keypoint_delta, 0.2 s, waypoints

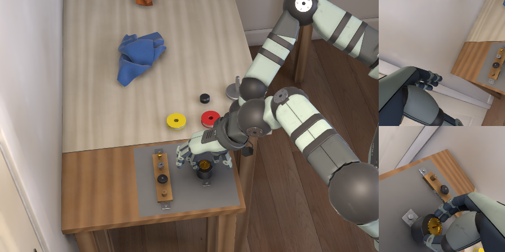R 17 1283 960, 0 100 0, -99 0 -13, 32, tips 12 17 105, 20 61 105, 5 62 105, -9 35 51. L 16 1009 761, 0 100 0, 97 0 -24, 81, tips 13 10 103, 18 -89 104, 3 -89 105, -11 -90 102. Base. Camera 1327, -1 76 65, 100 2 0

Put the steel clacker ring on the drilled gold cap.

R499488500496499500505499501t500501500i500500500m500500500r500500502 L500500500
